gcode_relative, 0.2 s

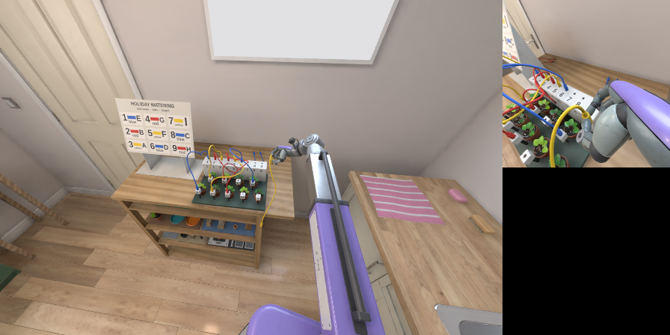R 697 309 1113, -46 54 -71, 84 52 -15, 0, tips 17 38 103, 19 60 104, 7 32 70, -8 28 63, -17 31 56. Base. Head 18 43. Camera 36 198 1686, 70 23 -68, 31 -95 0

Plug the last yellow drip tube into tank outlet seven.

G91 G1 X17.8 Y31.0 Z-15.9
